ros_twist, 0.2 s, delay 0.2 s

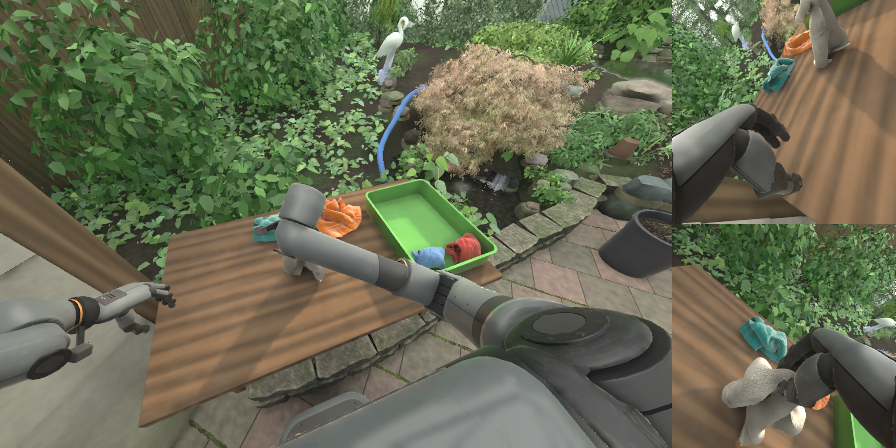R 545 -51 204, 1 0 -100, 100 3 1, 3, tips 12 40 122, 24 57 124, 6 62 125, -13 56 122. L 472 321 124, 0 0 -100, -76 65 0, 50, tips 17 -13 123, 27 -80 125, 6 -80 125, -16 -80 121. Base. Camera 125 -26 680, 64 -23 -73, -33 -94 0

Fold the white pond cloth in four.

right_twist: {linear: {x: -0.071, y: 0.007, z: -0.075}, angular: {x: 0.01, y: -0.09, z: -0.03}}
right_gripper: {position: 0.000}
right_thumb: {thumb_x: 0.000, thumb_y: 0.000, thumb_z: 0.000}
right_index: {index_x: 0.000, index_y: 0.000, index_z: 0.000}
right_middle: {middle_x: 0.000, middle_y: 0.000, middle_z: 0.000}
right_ring: {ring_x: 0.000, ring_y: 0.000, ring_z: 0.000}
left_twist: {linear: {x: 0.000, y: 0.000, z: 0.000}, angular: {x: 0.00, y: 0.00, z: 0.00}}
left_gripper: {position: 0.050}
left_thumb: {thumb_x: 0.000, thumb_y: 0.000, thumb_z: 0.000}
left_index: {index_x: 0.000, index_y: 0.000, index_z: 0.000}
left_middle: {middle_x: 0.000, middle_y: 0.000, middle_z: 0.000}
left_ring: {ring_x: 0.000, ring_y: 0.000, ring_z: 0.000}
cmd_vel: {linear: {x: 0.000, y: 0.000}, angular: {z: 0.00}}
